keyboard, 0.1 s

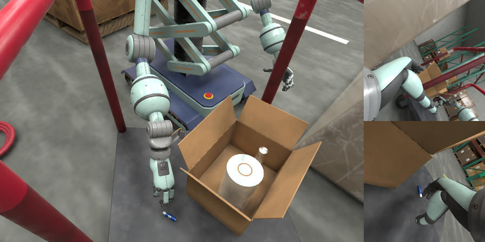R -59 702 312, -24 97 -4, 33 5 -94, 60, tips 15 10 124, 24 84 125, 6 84 125, -10 40 66. L 427 597 794, -80 -17 -57, -57 -3 82, 96, tips 15 12 123, 21 -106 124, 4 -106 125, -13 -107 122. Camera 935, 1 75 66, 100 -1 0

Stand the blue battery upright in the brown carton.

R> f3 s1 z19 thumb 0 -3 0 index -1 4 0 middle 0 4 0
